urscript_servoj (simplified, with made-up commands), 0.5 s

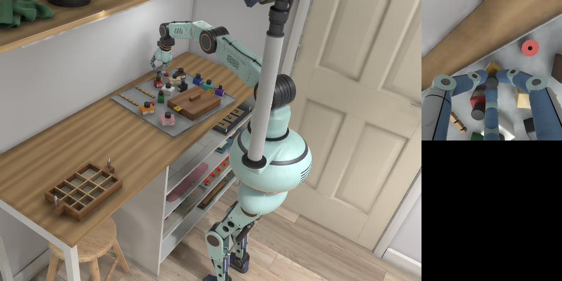R joints 18 73 35 4 57 135, 712 -229 56, 19 -2 -98, -89 -42 -17, 14, tips 0 -15 146, 13 8 145, -13 7 145. Torso joints 321. Base. Camera -458 1310 1115, 37 -71 -60, -83 -54 13
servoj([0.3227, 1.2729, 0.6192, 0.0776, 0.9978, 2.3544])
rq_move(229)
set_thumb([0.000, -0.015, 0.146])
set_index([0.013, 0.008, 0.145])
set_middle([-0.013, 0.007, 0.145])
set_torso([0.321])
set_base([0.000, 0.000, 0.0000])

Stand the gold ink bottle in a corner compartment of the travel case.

servoj([0.3233, 1.2355, 0.6363, 0.0768, 1.0178, 2.3556])
rq_move(255)
set_thumb([0.000, 0.000, 0.137])
set_index([-0.007, -0.003, 0.131])
set_middle([0.007, -0.003, 0.132])
set_base([0.000, 0.000, 0.0001])
